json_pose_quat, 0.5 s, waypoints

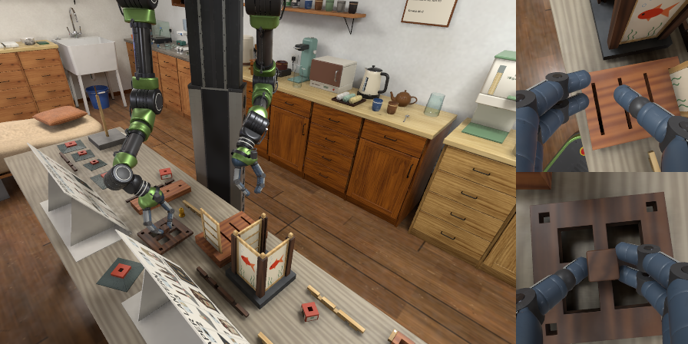R 462 -61 45, 32 44 -84, 83 -56 3, 21, tips 0 -18 145, 12 20 146, -12 19 147. L 384 242 195, 48 33 -81, 57 -82 0, 21, tips 0 19 146, 12 -18 147, -12 -19 147. Base. Camera 1198 355 795, -84 -10 -54, -14 99 4
{"right": {"position": [0.462, -0.061, 0.045], "rotation": [0.122, -0.846, -0.452, -0.256], "gripper": 0.021, "thumb": [0.000, -0.018, 0.145], "index": [0.012, 0.020, 0.146], "middle": [-0.012, 0.019, 0.147]}, "left": {"position": [0.384, 0.242, 0.195], "rotation": [0.092, -0.908, -0.282, -0.295], "gripper": 0.021, "thumb": [0.000, 0.019, 0.146], "index": [0.012, -0.018, 0.147], "middle": [-0.012, -0.019, 0.147]}, "base": [0.000, 0.000, 0.000]}

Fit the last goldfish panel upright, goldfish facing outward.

{"right": {"position": [0.466, -0.113, 0.160], "rotation": [0.101, -0.883, -0.375, -0.264], "gripper": 0.006, "thumb": [0.000, -0.003, 0.140], "index": [0.012, 0.009, 0.143], "middle": [-0.012, 0.008, 0.143]}, "left": {"position": [0.516, 0.137, 0.253], "rotation": [0.080, -0.906, -0.412, -0.059]}}
